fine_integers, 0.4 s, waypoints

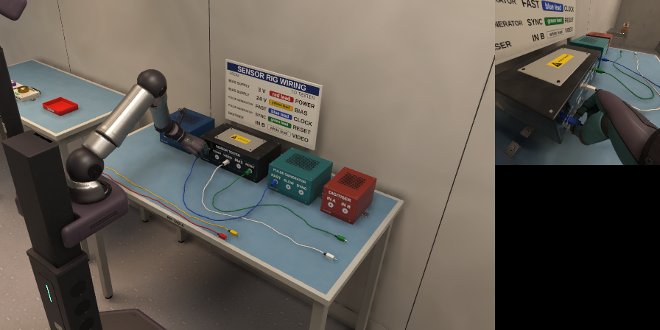R 661 32 58, 53 7 -84, 13 -99 0, 0, tips 14 37 123, 16 59 125, 6 45 63, -10 43 56, -22 42 51. Base. Camera -627 -1135 1077, 69 50 -53, 60 -80 3
66054,3191,5782,-29768,-2011,-8701,0,1403,3712,12345,1572,5864,12529,647,4503,6272,-1006,4273,5595,-2217,4178,5074,0,0,0

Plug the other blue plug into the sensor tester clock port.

65966,3223,5805,-29697,-2175,-8719,78,2010,7025,10669,2279,2314,10522,638,4500,6343,-1010,4335,5621,-2090,4006,5207,21,11,1
